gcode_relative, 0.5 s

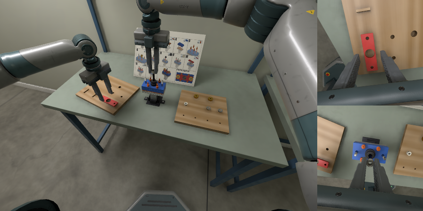R 647 46 1058, -2 -1 -100, -23 -97 1, 17. L 608 299 923, 0 0 -100, 89 -46 0, 52. Base. Head 2 49. Camera 134 5 1400, 65 2 -76, 3 -100 0

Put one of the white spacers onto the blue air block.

T1 G91 G1 X4.5 Y19.6 Z-22.7 A0.0 B0.0 C0.0 S0.1
T2 G91 G1 X0.0 Y-0.4 Z0.1
